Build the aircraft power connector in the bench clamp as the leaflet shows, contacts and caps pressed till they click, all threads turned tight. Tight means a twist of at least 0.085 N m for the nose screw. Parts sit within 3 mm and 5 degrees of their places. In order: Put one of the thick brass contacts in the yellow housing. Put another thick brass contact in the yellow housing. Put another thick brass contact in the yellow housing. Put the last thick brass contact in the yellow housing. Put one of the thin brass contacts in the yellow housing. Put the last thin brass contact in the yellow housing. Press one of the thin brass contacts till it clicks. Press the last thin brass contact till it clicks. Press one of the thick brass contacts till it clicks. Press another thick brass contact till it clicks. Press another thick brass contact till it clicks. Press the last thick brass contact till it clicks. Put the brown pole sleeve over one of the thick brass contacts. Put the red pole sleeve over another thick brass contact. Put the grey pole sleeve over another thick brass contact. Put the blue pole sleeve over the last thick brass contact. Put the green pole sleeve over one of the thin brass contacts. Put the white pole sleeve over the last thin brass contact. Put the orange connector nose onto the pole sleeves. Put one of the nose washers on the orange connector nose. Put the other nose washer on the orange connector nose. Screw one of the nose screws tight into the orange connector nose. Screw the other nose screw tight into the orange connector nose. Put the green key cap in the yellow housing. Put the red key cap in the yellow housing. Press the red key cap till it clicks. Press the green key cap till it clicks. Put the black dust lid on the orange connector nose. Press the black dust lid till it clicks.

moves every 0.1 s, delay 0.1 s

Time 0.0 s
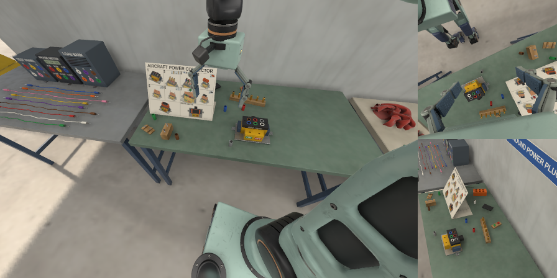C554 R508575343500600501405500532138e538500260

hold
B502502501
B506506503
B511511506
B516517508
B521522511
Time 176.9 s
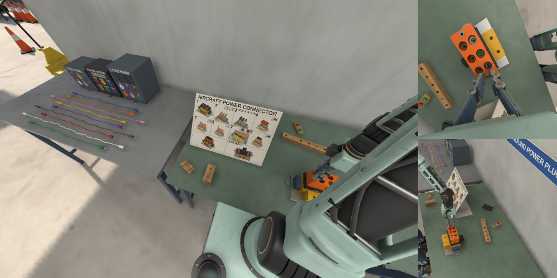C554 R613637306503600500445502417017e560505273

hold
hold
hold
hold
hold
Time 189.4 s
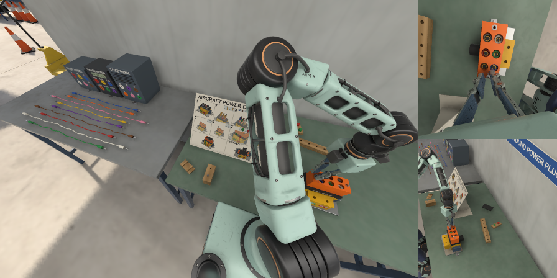C554 R613637306503600500507500400017e529539321

R500501499500496500500
R500500499500477500500
R500500499499458500500
R500500499499448499500e505479485
R500500500499446499500
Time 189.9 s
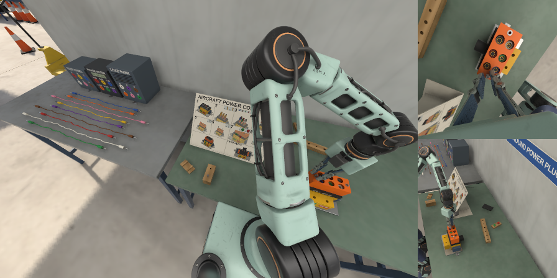C554 R613637306502600500547499412017e531535318

R499500500499446499500
R500500500499446500500
R500500499498447500500
R500500500498447499500
R499500500499446500500
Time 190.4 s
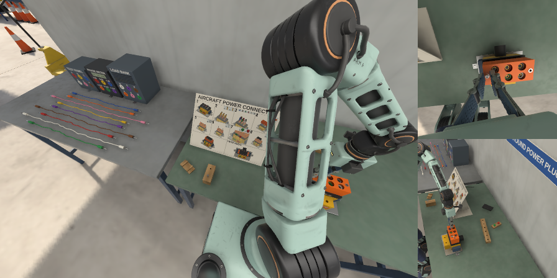C554 R613637306503600500600497493017e536523307

R500499499499447500500e513482477
R501499500499447500500
R499500500499447500500
R499500500499446500500
R500500500499446500500
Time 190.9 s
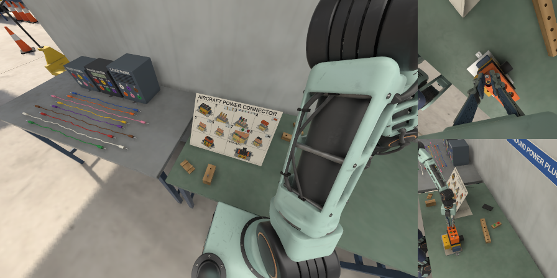C554 R613637306503600500560498580017e543513295

R500500500499447500500e512491482
R500500500499446500500
R500500499499446500500
R500499500499446500500
R500500500499447500500
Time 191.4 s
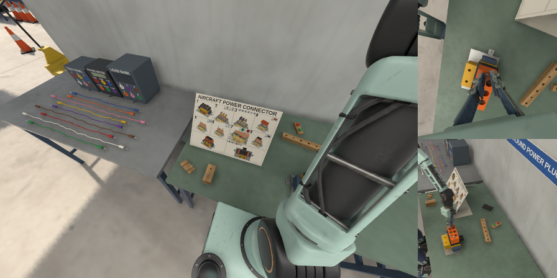C554 R613637306503600500464501593017e550508284

R500500500499447500500
R500500500499446500500e507497491
R500500500499447500500
R499500500499447500500
R500500499499446500500
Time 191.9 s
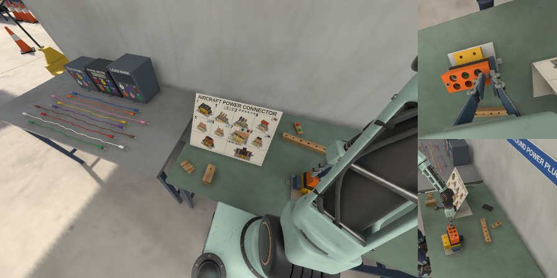C554 R613637306503600500402502521017e555506278

R500500499499446500500
R500500500499447500500
R500500500499447500500
R500500500499450500500
R500500500500468500500
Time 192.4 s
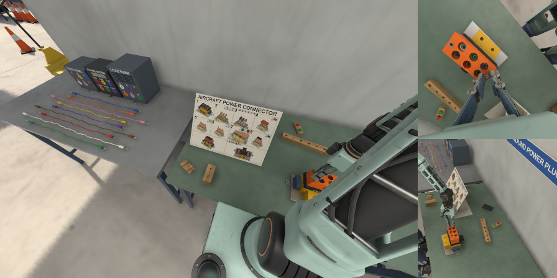C554 R613637306502600500429502429017e559505273

hold
R500500500500499500500
hold
R500500500500500500483
hold
hold
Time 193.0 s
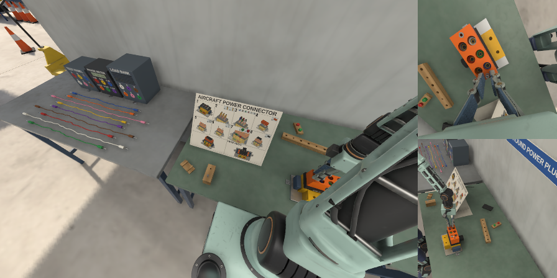C554 R613637306503600500444502417017e560504272

hold
hold
hold
R499500500500502500500
R499500500500508500500
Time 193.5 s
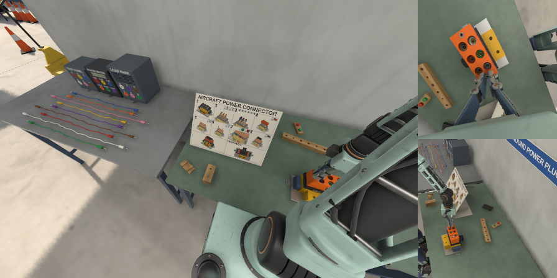C554 R613637306503600500444502417008e559505272

R499500501500517500500
R499500501501532500500e495501507
R499500501501545500500
R499500501501551500500
R500500501501552500500
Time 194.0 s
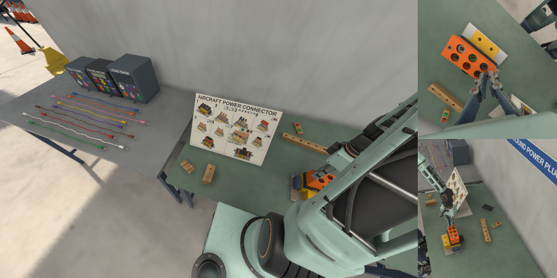C554 R613637306503600500413502450008e558505275

R500500501501552500500
R500500501502553500500
R500500501502552500500e492503510
R500500501501552500500
R500500501501553500500
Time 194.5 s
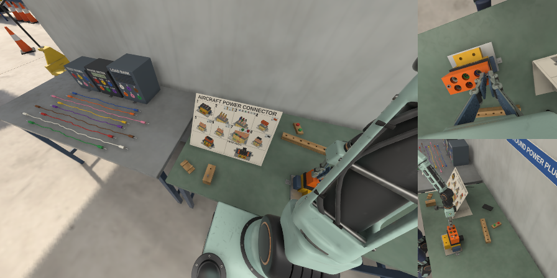C554 R613637306502600500410502544008e554506279

R500500501501552500500
R500500501501552500500
R500500501501552500500e489506515
R501500501502552500500
R501500501501552499500
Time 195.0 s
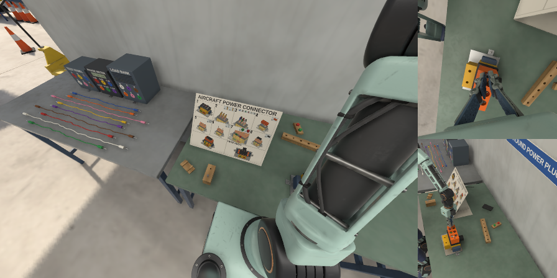C554 R613637306502600500486501599008e549508286

R501500501501552499500e486510519
R501500501501552500500
R501500501501552500500
R501500501501552499500
R501500501501552499500e484516523
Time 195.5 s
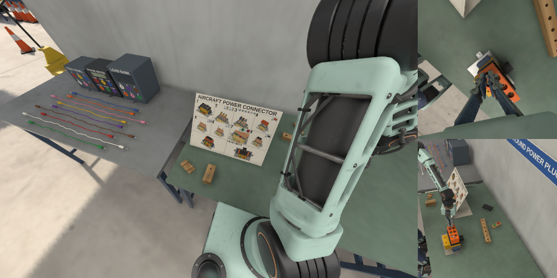C554 R613637306502600500575499567008e542514296

R501500501502552499500
R501500501501553500500
R501500501501553500500e486522524
R500499501501552500500
R500499501501552500500
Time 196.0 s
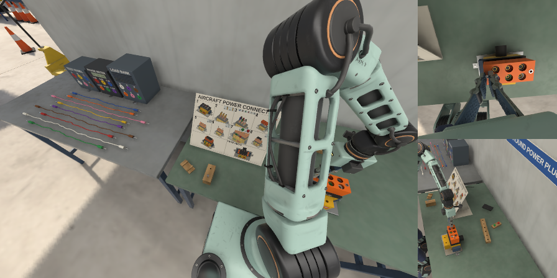C554 R613637306502600500597498475008e535524308

R500499501501552500500
R500499501501552500500e490524520
R500499501502553500500
R500499502502549500500
R500499502501530500500
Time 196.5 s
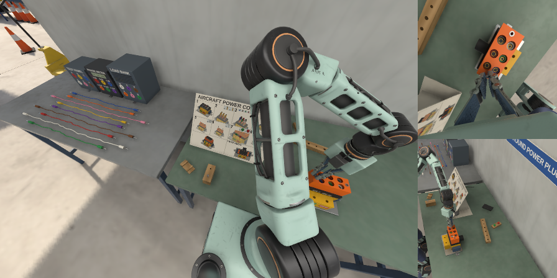C554 R613637306502600500533499406008e530536318

R500499502500511500500
hold
hold
R500499502501499500510
R500499502501499500509
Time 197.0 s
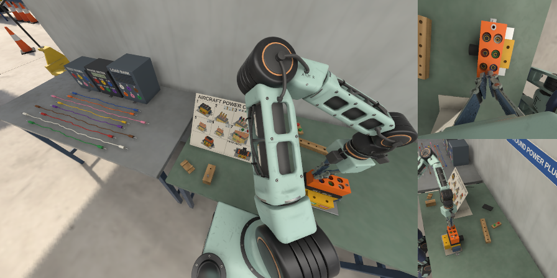C554 R613637306503600500506500400007e529540321

hold
hold
R500501499499496500500
R500501499499478500500
R500500500499458500500e504483488
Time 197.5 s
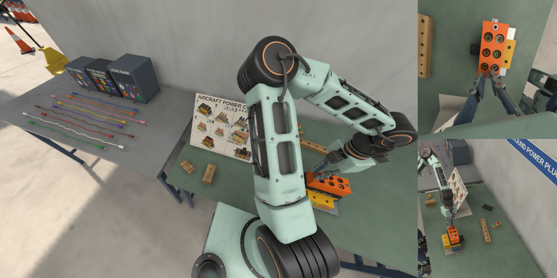C554 R613637306503600500509500400017e529539320

R500500499499448500500
R500500499499447499500
R500500500499446499500
R499500500499446500500e509478481
R500499500499446500500
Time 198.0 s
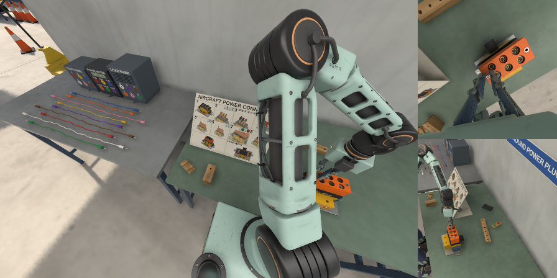C554 R613637306503600500584498445017e533527311

R500500500499446500500
R500500499499447500500
R500500499499447499500
R499499500499446499500
R499499500499446500500e512486480
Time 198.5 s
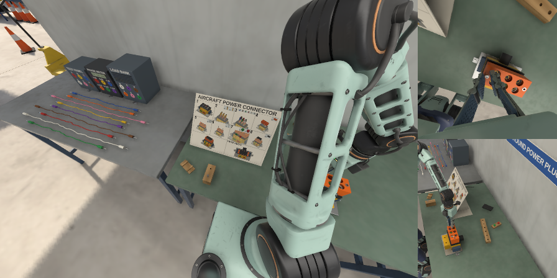C554 R613637306503600500591497541017e540516299

R500500500498447500500
R500501500498447500500
R500500500499447500500
R500499500499446500500
R500500500499446500500
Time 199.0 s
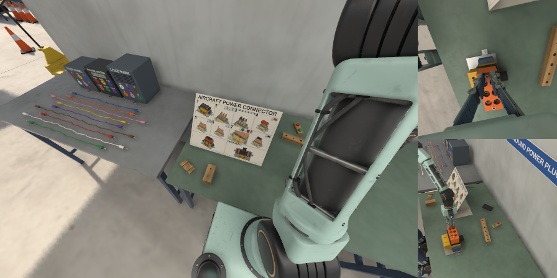C554 R613637306503600500514500599017e547510289

R500500500499447500500
R500500499499447500500
R500500499499446500500
R500500500499446500500e507497491
R500500500499447500500
